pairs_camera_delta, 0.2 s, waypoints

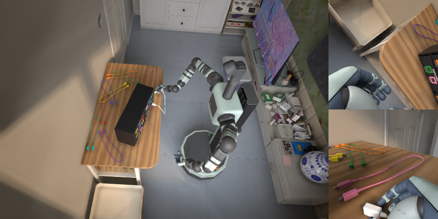R -70 -169 2076, -74 55 39, -32 -80 51, 12, tips 13 22 104, 13 57 105, 6 36 62, -8 34 55. L 89 309 1527, -37 -67 64, 44 -74 -51, 24, tips 12 -21 104, 18 -58 106, 3 -57 105, -10 -58 102. Base. Camera 1658, 5 -55 -83

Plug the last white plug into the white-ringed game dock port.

R: position x=+0 y=+2 z=+3 rotation rx=+0.0 ry=+0.0 rz=+0.1 grip=+1 thumb thumb_x=+0 thumb_y=+0 thumb_z=+0 index index_x=-1 index_y=+0 index_z=+0 middle middle_x=+0 middle_y=+1 middle_z=+0 ring ring_x=+0 ring_y=+0 ring_z=+1 | L: position x=+0 y=+0 z=+0 grip=-1 thumb thumb_x=+0 thumb_y=+0 thumb_z=+0 index index_x=+0 index_y=+0 index_z=+0 middle middle_x=+0 middle_y=+0 middle_z=+0 ring ring_x=+0 ring_y=+0 ring_z=+0 | base forward=+0 left=+0 turn_left=+0.0
